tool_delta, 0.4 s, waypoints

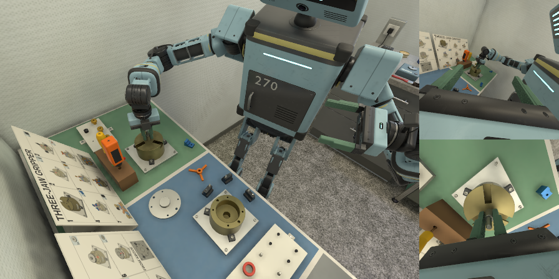R -221 665 621, 0 100 -1, 93 0 36, 17. L 319 353 407, -92 7 39, 37 -23 90, 110. Base. Camera 771, 4 73 68, 100 -5 0

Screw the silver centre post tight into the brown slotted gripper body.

R501500500500501604493 L500500500 B500500500
